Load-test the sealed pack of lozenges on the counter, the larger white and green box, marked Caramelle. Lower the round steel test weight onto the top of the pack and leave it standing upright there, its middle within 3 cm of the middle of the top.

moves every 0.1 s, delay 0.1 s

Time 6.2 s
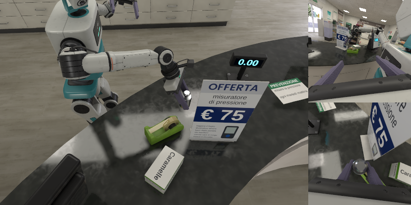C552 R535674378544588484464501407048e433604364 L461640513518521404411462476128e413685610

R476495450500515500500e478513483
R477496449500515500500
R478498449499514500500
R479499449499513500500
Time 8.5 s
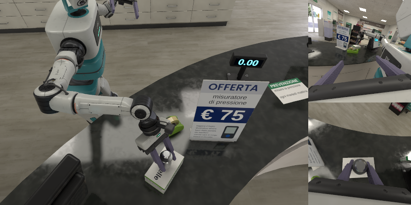C552 R513680316533588467430500429048e416623351 L461640513518521404411462475128e413685610

R499507501e499511497
R499510501e499507498
R500507501
R499504502
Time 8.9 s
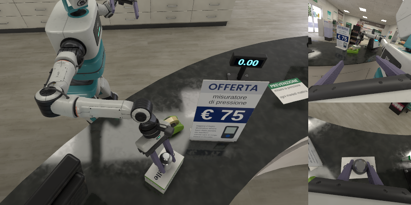C552 R513685316533588467430500429048e416627350 L461640513518521404411462475128e413685610

R499502502
hold
hold
hold
R500499501500500500540
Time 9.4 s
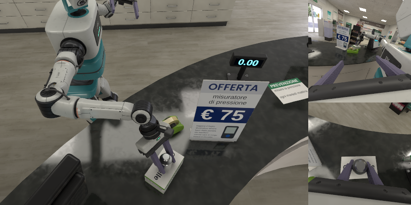C552 R513686316533588467430500429048e416628350 L461640513518521404411462475128e413685610

R500499501500500500540
R499499501500500500540
R499499501500500500540
R499503500500500501524
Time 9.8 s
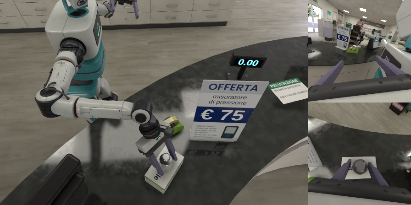C552 R513685316534588467430500429087e415628350 L461640514518521404411462475128e413685610

R499503500
R498498501
R497492503
R493483506
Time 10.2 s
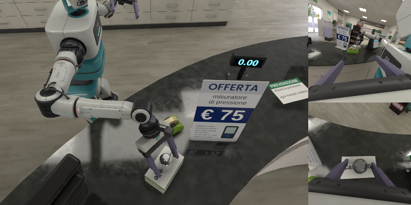C552 R512684317533588467430500429090e415627350 L461640514518521404411462475128e413685610

R489473510
R486465513
R485462514500500499500
R485463514
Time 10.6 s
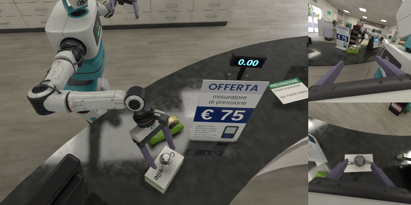C552 R507670322534588467430500428090e410623350 L461640514518521404411462475128e413685610

R486464513500500500500
R488470512
R492479508
R496488504
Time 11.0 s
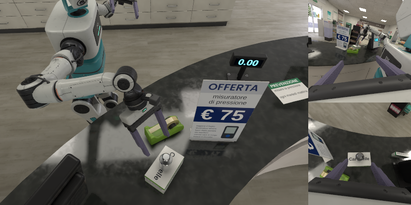C552 R502657327535588467430500428090e406617352 L461640514518521404411462475128e413685610

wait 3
R500500500
hold
hold
R500501500
hold
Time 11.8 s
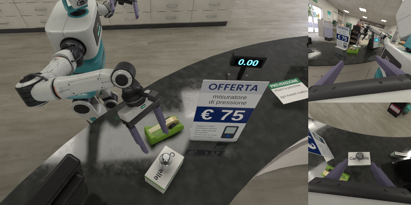C552 R501656327534588467430500428090e406617352 L461640514518521404411462475128e413685610

hold
hold
hold
hold
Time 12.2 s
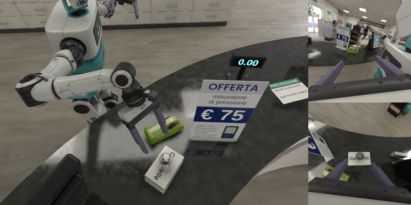C552 R501656327534588467430500428090e406617352 L461640514518521404411462475128e413685610

hold
hold
hold
hold
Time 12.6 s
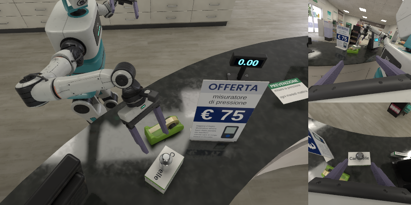C552 R501656327534588467430500428090e406617352 L461640514518521404411462475128e413685610

done
